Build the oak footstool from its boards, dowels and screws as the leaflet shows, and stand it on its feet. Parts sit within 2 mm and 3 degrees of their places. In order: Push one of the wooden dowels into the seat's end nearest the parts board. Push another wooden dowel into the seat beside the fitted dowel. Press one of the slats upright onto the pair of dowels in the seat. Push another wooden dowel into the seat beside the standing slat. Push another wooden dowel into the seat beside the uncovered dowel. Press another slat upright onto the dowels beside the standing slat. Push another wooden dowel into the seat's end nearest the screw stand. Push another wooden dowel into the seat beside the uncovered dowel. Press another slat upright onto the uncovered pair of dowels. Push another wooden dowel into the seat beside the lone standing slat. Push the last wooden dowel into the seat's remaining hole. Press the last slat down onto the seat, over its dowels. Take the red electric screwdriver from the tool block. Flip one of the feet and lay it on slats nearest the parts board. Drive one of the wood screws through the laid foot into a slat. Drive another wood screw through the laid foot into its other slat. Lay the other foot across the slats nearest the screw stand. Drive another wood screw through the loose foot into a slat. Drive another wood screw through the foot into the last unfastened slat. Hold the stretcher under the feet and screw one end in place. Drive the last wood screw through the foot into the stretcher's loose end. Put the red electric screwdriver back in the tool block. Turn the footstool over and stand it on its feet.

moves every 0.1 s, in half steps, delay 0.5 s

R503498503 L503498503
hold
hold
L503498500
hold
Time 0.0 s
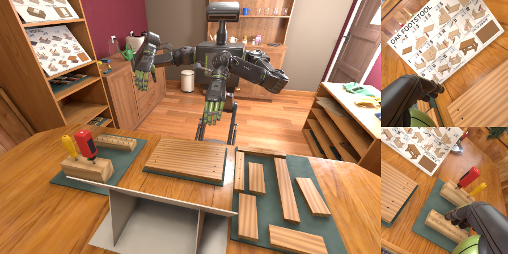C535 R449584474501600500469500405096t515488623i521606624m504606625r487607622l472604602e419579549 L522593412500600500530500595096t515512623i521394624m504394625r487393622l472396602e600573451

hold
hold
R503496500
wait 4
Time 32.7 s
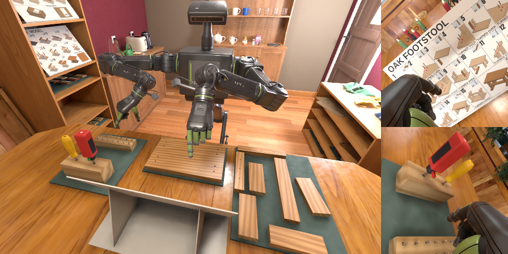C535 R425616432479598505427488433072t515488623i515606624m506544574r490540566l479539560e394562494 L504593365500600500525500597071t515512623i515395624m506457574r490460567l479461560e580573409

hold
hold
hold
hold
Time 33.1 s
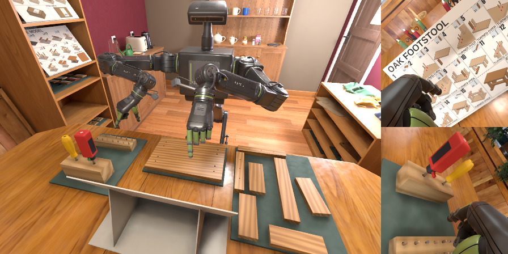C535 R425616432479598505427488433072t515488623i515606624m506544574r490540566l479539560e394562494 L504593365500600500525500597071t515512623i515395624m506457574r490460567l479461560e580573409

hold
hold
hold
hold
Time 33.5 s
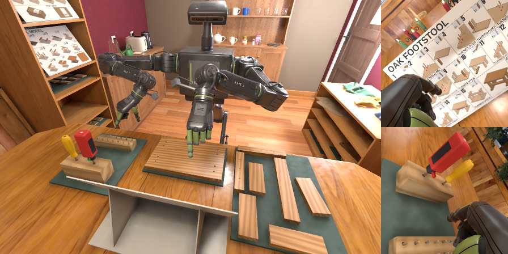C535 R425616432479598505427488433072t515488623i515606624m506544574r490540566l479539560e394562494 L504593365500600500525500597071t515512623i515395624m506457574r490460567l479461560e580573409

hold
hold
hold
hold
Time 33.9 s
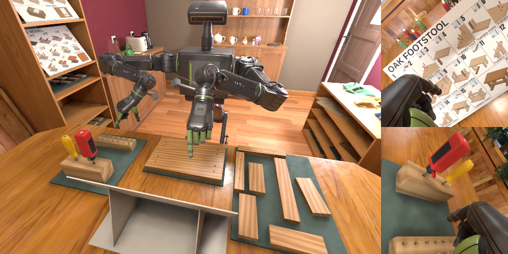C535 R425616432479598505427488433072t515488623i515606624m506544574r490540566l479539560e394562494 L504593365500600500525500597071t515512623i515395624m506457574r490460567l479461560e580573409

hold
hold
hold
hold
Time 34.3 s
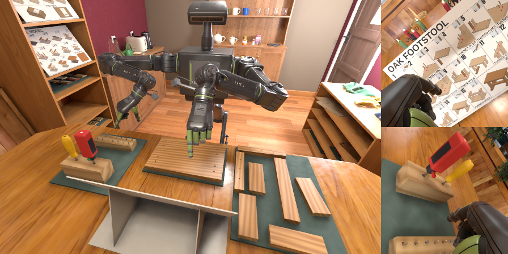C535 R425616432479598505427488433072t515488623i515606624m506544574r490540566l479539560e394562494 L504593365500600500525500597071t515512623i515395624m506457574r490460567l479461560e580573409

hold
hold
hold
hold
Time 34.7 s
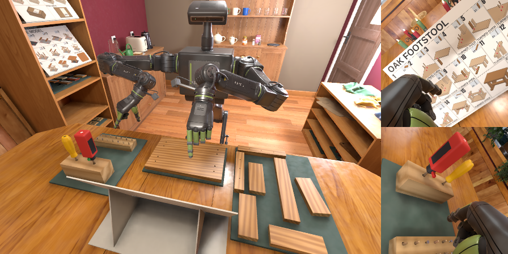C535 R425616432479598505427488433072t515488623i515606624m506544574r490540566l479539560e394562494 L504593365500600500525500597071t515512623i515395624m506457574r490460567l479461560e580573409

hold
hold
R501522501t500508502i500493502e500502497 L525506496500490500500t500492502i500514502
R500548503t500512502i500489502 L551514490500478500500t500488502i500517502
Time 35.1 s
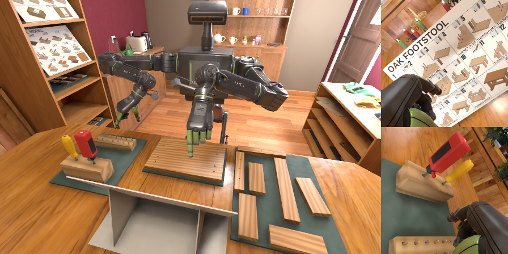C535 R425616432479598505427488433072t515488623i515606624m506544574r490540566l479539560e394562494 L504593365500600500525500597071t515512623i515395624m506457574r490460567l479461560e580573409

R499566504t500512501i500487501 L569520485500470500500t500488501
R499574504499502499500t500510498i500489495 L576522483500466500500t500490500i500504500
R499566504t500509493i500490490 L579524483500464500500t500497500i500504500r500500499
R500550503t500511486i501488483 L576522483500466500500t500482500i501521498m500500497r500500497l500500498
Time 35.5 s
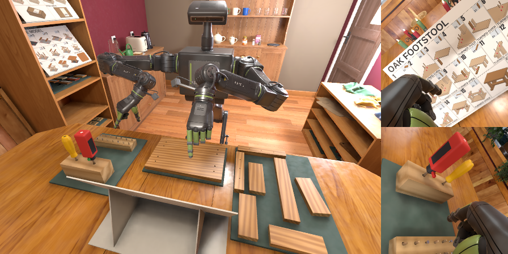C535 R425617432479598505427488433072t515488623i515605624m506544574r490540566l479539560e394562494 L505593365500600500524500597071t515512623i515395624m506457574r490460567l479461560e581573409

R501526501t501510484i501489487 L579524483500464500500t500495500i500505500m500500499r500500499l501500500
R501506501t501511489i501490493 L579524483500464500500t500501499i500493500m500500501r500500501l500500501
Rt501512494i501491498 L579522483500466500500
Rt500510498i501488500 L577522482500466500500e533502509
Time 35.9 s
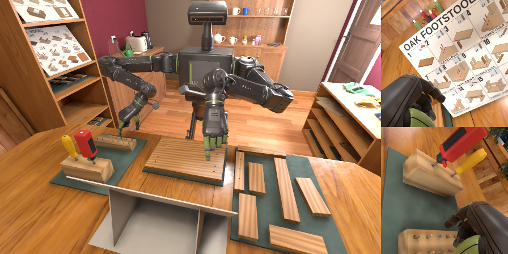C535 R424632432480598505426488434047t515504624i515588623m506544574r490540566l479539560e394568493 L520598361500600500501500600048t515497625i515411626m506457574r490460566l479461560e590577410

Rt501510499i501492500e501492493 L577524482500464497500
Ri501495500 L577524485500464497500
Ri501497500 L576522483500466500500
Rt499498500i500497499r500500499 L576524483500466500500
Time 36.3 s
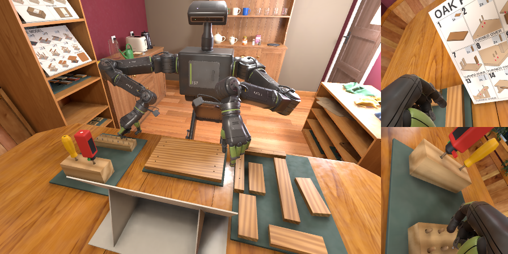C535 R424637432480598505426488434025t517518608i517573608m506544574r490540566l479539560e394570492 L536604357499600500474500597041t515492625i515415626m506457574r491460566l479461560e598580413

Rt500505497i502489495m500500498r500500497l500500498 L579524483500464500500
Rt500502500i499500500m499500500r499500500l500499500 L579524483500464500500
Ri500501501m500500501r500500501 L577522482499466499500
Rt500500502i499505503m500500501l500500501 L576522483499466499500
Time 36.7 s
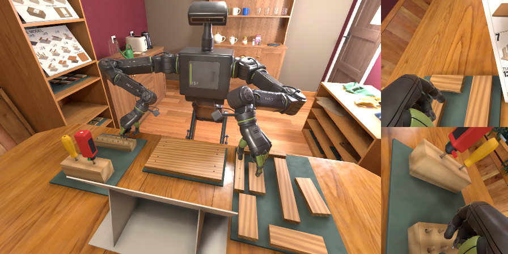C535 R424637432480598505426488434009t518530606i518563608m506544574r490540566l479539560e394568492 L553609353500600500450500586045t515495624i515412626m506457575r491460566l478461560e604581415

L576524483500464500500
L576524483500464500500e507500504
L576522483499466499500e506498503
L577522485499466499500
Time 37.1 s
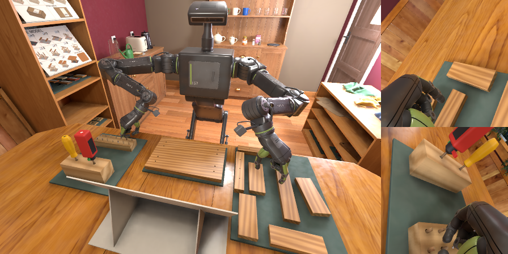C535 R424637432480598505426488434004t517532605i519558606m506544574r490540565l479539559e394568492 L570615349500600500428500570045t515495624i515412626m506457575r491460566l478461560e609584417

L576524483500464500500
L577524482500464500500
L574526482499466499500
L572530485499468499500
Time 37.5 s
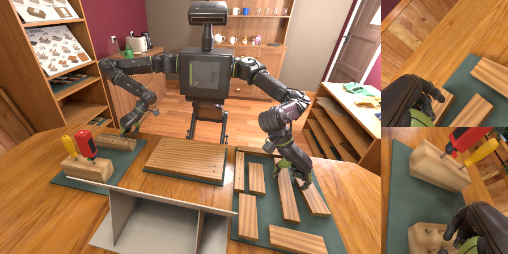C535 R424637432480598505426488434005t517532607i518561608m506544574r490540566l478539560e394568492 L587621345500600500412500548045t515495624i515412626m506457575r491460566l478461560e611584418

L549542491499478499500
L525548496499488499500
L508532500
hold
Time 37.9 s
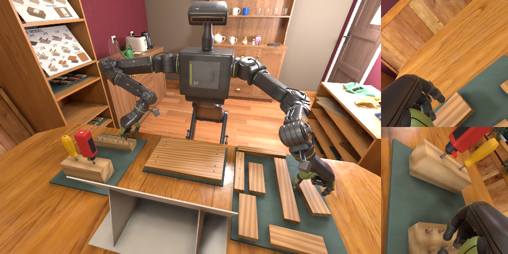C535 R424637432480598505426488434005t517532607i518561608m506544574r490540566l478539560e394568492 L604626341499600500403499523045t515495624i515412626m506457575r491460566l478461560e609585417

L499498501500500500500
hold
hold
L500496503
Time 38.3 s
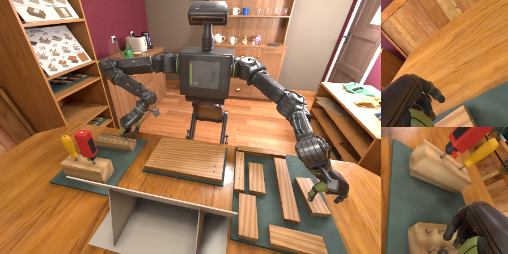C535 R424637432480598505426488434005t517532607i518561608m506544574r490540566l478539560e394568492 L613636339500600500400500509045t515495624i515412626m506457575r491460566l478461560e605587416

hold
R499500501
hold
hold
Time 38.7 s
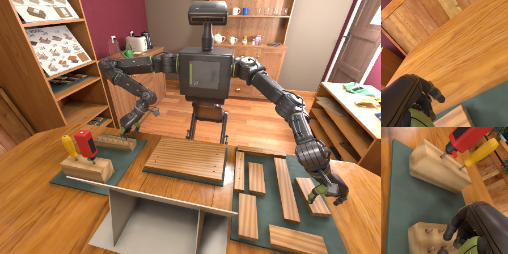C535 R424637432480598505426488434005t517532607i518561608m506544574r490540566l478539560e394568492 L613637339500600500400500509045t515495624i515412626m506457575r491460566l478461560e605587416

hold
hold
hold
hold
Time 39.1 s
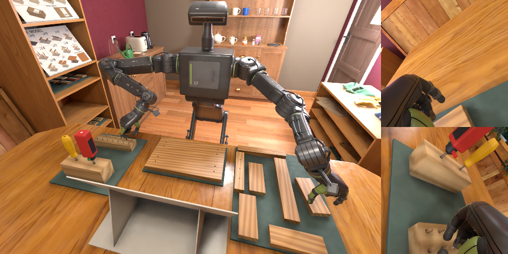C535 R424637432480598505426488434005t517532607i518561608m506544574r490540566l478539560e394568492 L613636339500600500400500509045t515495624i515412626m506457575r491460566l478461560e605587416

hold
R500510503
R501522501
R501526501501498501500
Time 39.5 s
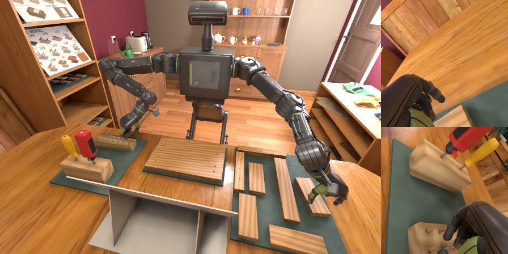C535 R424637432480598505426488434005t517532607i518561608m506544574r490540566l478539560e394568492 L613636339500600500400500509045t515495624i515412626m506457575r491460566l478461560e605587416

R501522501
R501514501
hold
hold
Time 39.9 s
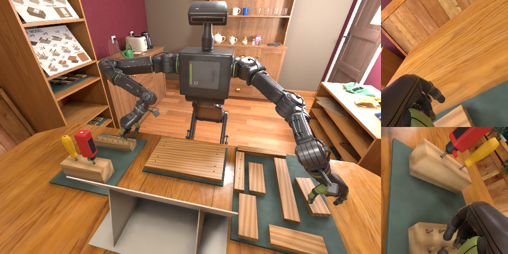C535 R424639432480598505426488434005t517532607i518561608m506544574r490540566l478539560e394570491 L613636339500600500400500509045t515495624i515412626m506457575r491460566l478461560e605587416

hold
hold
hold
R501498501
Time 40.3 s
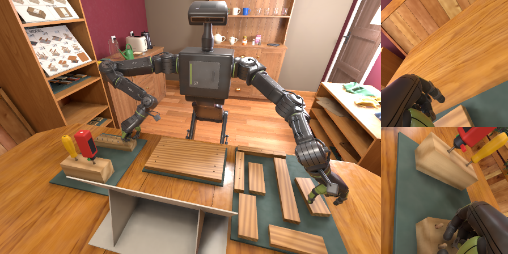C535 R424643432479598506427488433005t517532607i518561608m506544574r490540566l478539560e395571490 L613636339500600500400500509045t515495624i515412626m506457575r491460566l478461560e605587416

R501498501499500499500
R501498501
hold
hold
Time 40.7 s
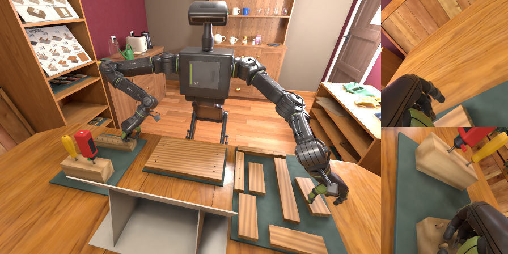C535 R424643432479598505427488433005t517532607i518561608m506544574r490540566l478539560e395571490 L613636339500600500400500509045t515495624i515412626m506457575r491460566l478461560e605587416

hold
hold
hold
hold
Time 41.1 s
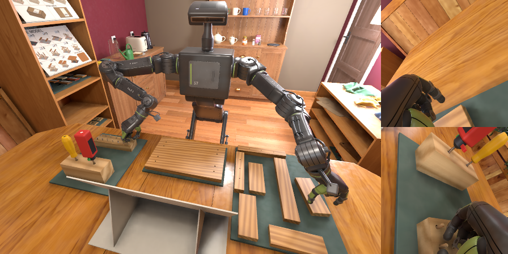C535 R424643432480598505427488433005t517532607i518561608m506544574r490540566l478539560e395571490 L613636339500600500400500509045t515495624i515412626m506457575r491460566l478461560e605587416

Rt500505500i500495500
hold
Ri500494500
Ri501494499
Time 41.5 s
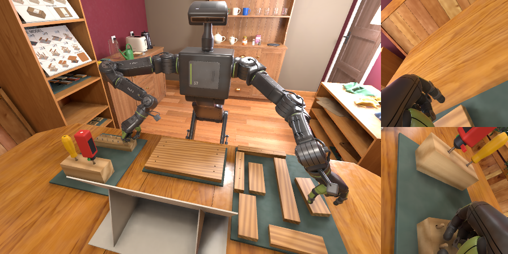C535 R424643432480598505427488433005t517532607i518561608m506544574r490540566l478539560e395571490 L613636339500600500400500509045t515495624i515412626m506457575r491460566l478461560e605587416

Ri501494499
Rt500498499i500498499
R500496503t501501497i500498498m500500497r500500497l501500498
R500486503i500499498
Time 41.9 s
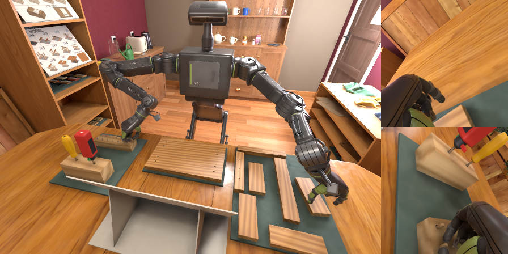C535 R424643432480598505427488433000t517537607i518557608m506544574r490540566l478539560e395571490 L613636339500600500400500509045t515495624i515412626m506457575r491460566l478461560e605587416

R501472501t501504498i501497499m500500497r500500497l501500497
R501456501m500500497r500500497
R506446500500498500500m500500497r500500497l500500498
R532454486500488500500i500497499m500500497l500501498
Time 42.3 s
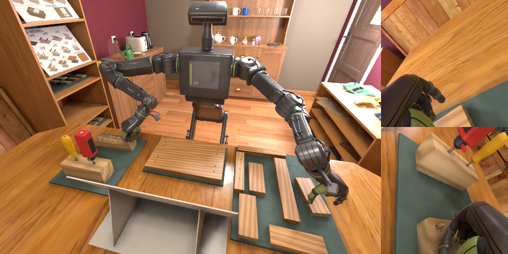C535 R424643432480598505427488433000t517535607i519554608m506544574r490540566l478539560e395571490 L613636339500600500400500509045t515495624i515412626m506457575r491460566l478461560e605587416

R564470470500474500500t500503499m500500497r500501498e520486450
R582484459500466500500l500501499e527486430 Le500494497
R589494455500464500500e532490428
R592496455500464500500e539496427
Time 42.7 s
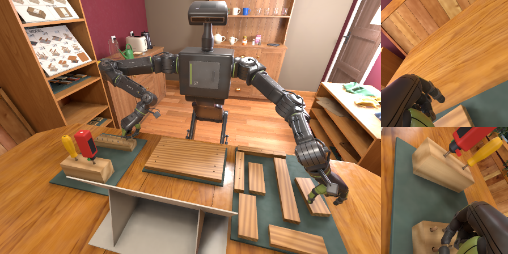C535 R425636432480598505427488433000t518536605i519553608m506544570r490540562l479539556e394568492 L613636339500600500400500509045t515495624i515412626m506457575r491460566l478461560e605587416

R592500457500462500500e542502432
R591500456499462499500e545500438
R589496455499464499500e542498443
R592496455499462499500e546496445
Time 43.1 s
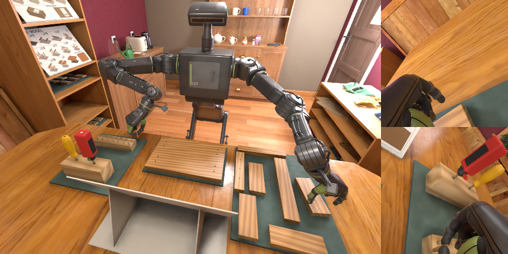C535 R439631424479598501441488420000t518536606i519553608m506544566r490541560l479540554e399565479 L613636339500600500400500509045t515495624i515412626m506457575r491460566l478461560e605586416

R591498456499462499500
R589498455499462499500
R588500456499464499500
R588498456499464499500e548496460
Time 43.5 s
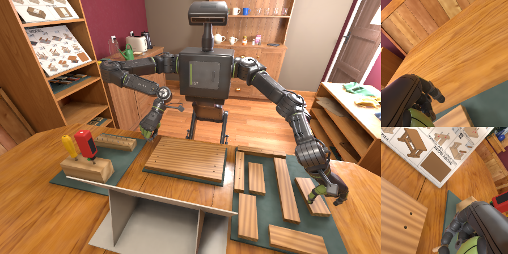C535 R459631414479598495466488407000t518536606i519553608m506544566r490541560l479540554e409565465 L613636339500600500400500509045t515495624i515412626m506457575r491460566l478461560e605586416

R589496455499462499500e553492461
R589496455499462499500
R589498455499462499500
R589500455499462499500
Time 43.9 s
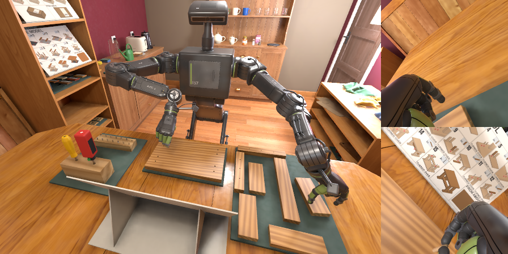C535 R480631403482598490494489401000t518536606i519553608m506544566r490541560l479540554e420565454 L613637339500600500400500509045t515495624i515412626m506457575r491460566l478461560e605586416

R586498455499464499500e556500473
R582508456499466499500e560504474
R570522464499470499500e553520478
R546538477499480499500e538530486
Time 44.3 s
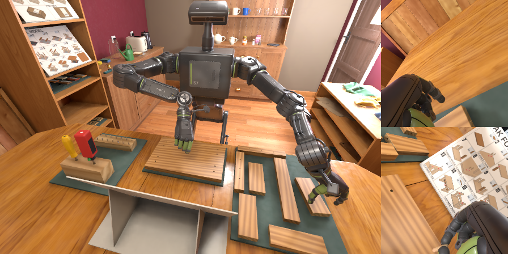C535 R500631392485598485522489403000t518536606i519553608m506544566r490541560l479540554e432565446 L613636339500600500400500509045t515495624i515412626m506457575r491460566l478461560e605586416

R518546490497492497500e518532495
R501536499500498497500e507528498
hold
hold
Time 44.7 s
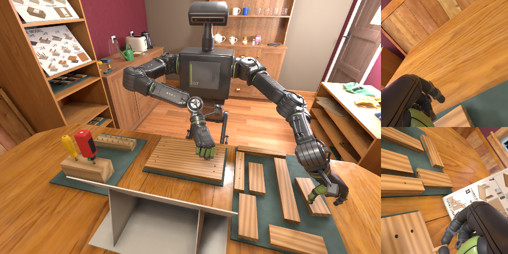C535 R519633382489598482547489412000t518536606i519553608m506544566r490541560l479540554e444567440 L613637339500600500400500509045t515495624i515412626m506457575r491460566l478461560e606586416

hold
hold
hold
hold
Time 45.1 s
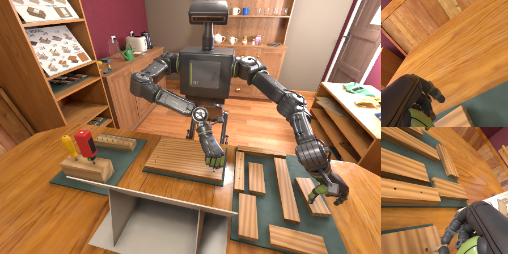C535 R524640380491598481552489416000t518536606i519553608m506544566r490541560l479540554e447571439 L613636338500600500400500509045t515495624i515412626m506457575r491460566l478461560e605586416

hold
R497498503
hold
hold
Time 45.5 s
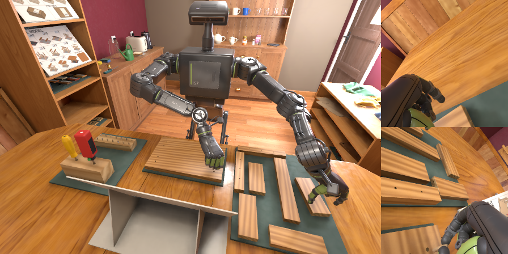C535 R524640380491598481552488416000t518536606i519553608m506544566r490541560l479540554e447571439 L613636339500600500400500509045t515495624i515412626m506457575r491460566l478461560e605586416

hold
hold
hold
hold
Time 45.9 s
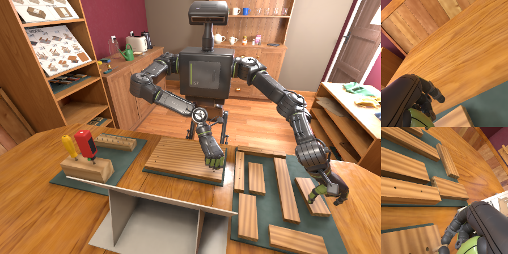C535 R523640380491598481552488415000t518536606i519553608m506544566r490541560l479540554e447571439 L613636339500600500400500509045t515495624i515412626m506457575r491460566l478461560e605586416

hold
hold
hold
hold
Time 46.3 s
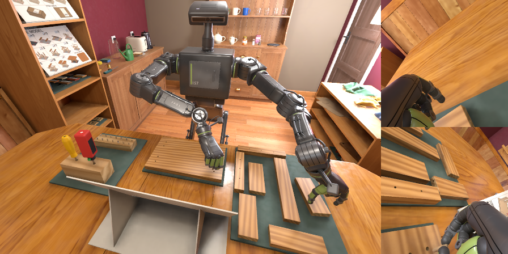C535 R523640380491598481552488415000t518536606i519553608m506544566r490541560l479540554e447571439 L613636338500600500400500509045t515495624i515412626m506457575r491460566l478461560e605586416

R504502504t501502500i501497498r499501499l500500499
R510508507t501503499i501496497
R507508507t501504499m500501499r500501498
R501506501l500501499
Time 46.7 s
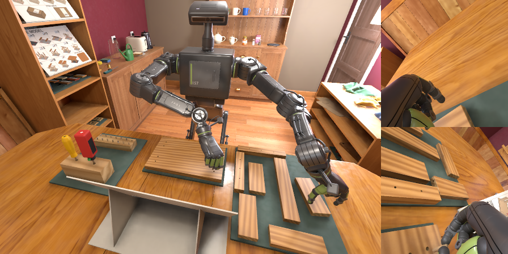C535 R523640380491598481552488415000t518536606i519553608m506544566r490541560l479540554e447571439 L613636339500600500400500509045t515495624i515412626m506457575r491460566l478461560e605586416

R499504499
R497504497m500500499
R497504500
R499504504
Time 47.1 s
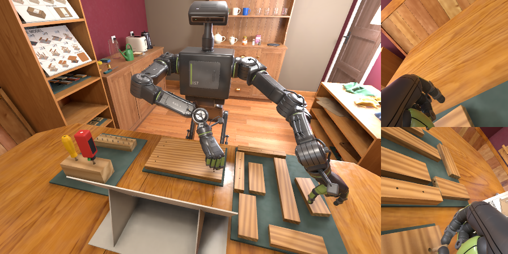C535 R525642381491598481552488415000t518536606i519553608m506544566r490542559l478540553e448573439 L613636339500600500400500509045t515495624i515412626m506457575r491460566l478461560e605586416

hold
hold
hold
hold
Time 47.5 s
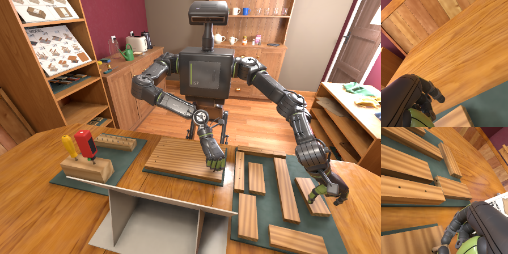C535 R525643380491598481552488415000t518536606i519553607m506545565r490542558l478541553e448574439 L613636339500600500400500509045t515495624i515412626m506457575r491460566l478461560e605586416

hold
R499500501t500505498i500495498
R499502501t501506497i501494497m500500499r500501499l501500499
R499506504t500507497
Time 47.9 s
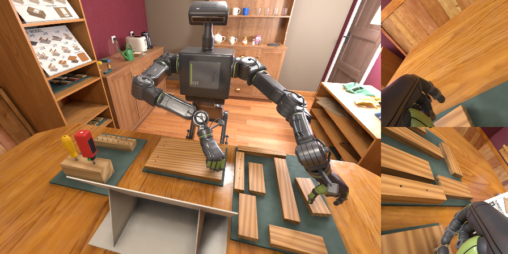C535 R525644380491598481552488416000t518537606i519552607m506545565r490542558l478541553e448574439 L613636339500600500400500509045t515495624i515412626m506457575r491460566l478461560e605586416

R497508506t501507497r499501499l500500499
Rm500500499r499500499
R497504503
hold
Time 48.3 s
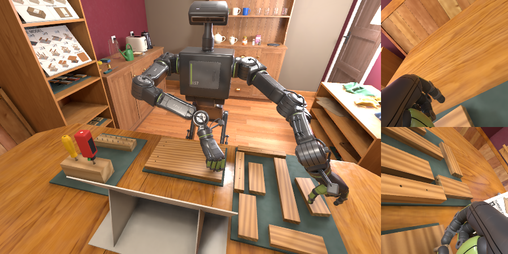C535 R525644380491598481552488416000t518536607i519552607m506545564r490542558l478541553e448574439 L613636339500600500400500509045t515495624i515412626m506457575r491460566l478461560e605586416

hold
hold
hold
Rt500503499i500496498
